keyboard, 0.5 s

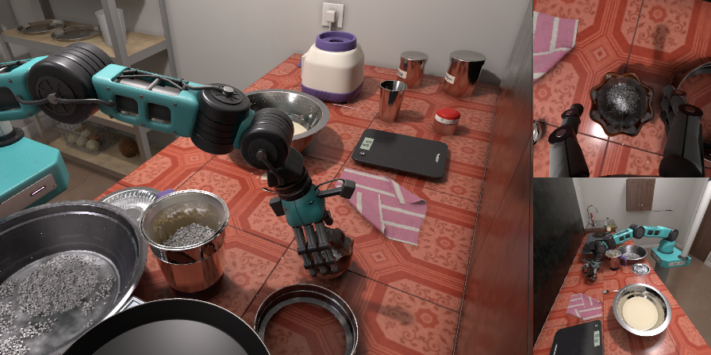R 93 507 485, 43 90 -8, -20 0 -98, 104, tips 0 -60 122, 19 59 123, 0 59 123, -19 59 123. Camera 571, -1 60 80, 100 2 0

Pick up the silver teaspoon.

> d3 f19 s1 x1
